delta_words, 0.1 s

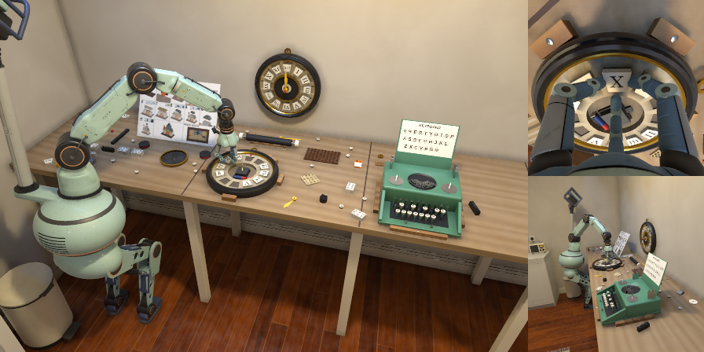R -173 1033 1498, -1 100 3, 96 0 26, 30, tips 0 -25 147, 23 14 147, -15 9 145. Base. Camera 1858, -1 60 80, 100 2 0

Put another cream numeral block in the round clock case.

R down 5 tipaway 1 cw 1 tipleft 1 close 15t500505498i495493498m499501500 B500500500
